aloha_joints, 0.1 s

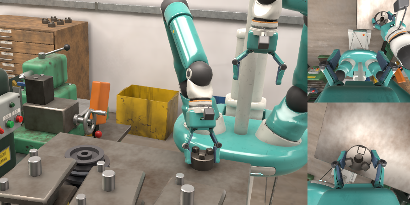R joints -18 24 113 -32 30 17, 516 -81 21, 37 17 -91, 41 -91 0, 65. L joints -37 27 66 -16 99 36, 438 33 234, 0 0 -100, 0 -100 0, 96. Torso joints 518. Camera 1441 31 510, -91 -25 -34, -28 96 4
[-0.645, 0.478, 1.148, -0.280, 1.723, 0.632, 1.00, -0.320, 0.411, 1.966, -0.561, 0.515, 0.290, 0.68, 0.518]

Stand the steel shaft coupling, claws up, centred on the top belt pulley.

[-0.646, 0.477, 1.150, -0.280, 1.723, 0.632, 1.00, -0.329, 0.397, 1.958, -0.572, 0.541, 0.315, 0.58, 0.518]
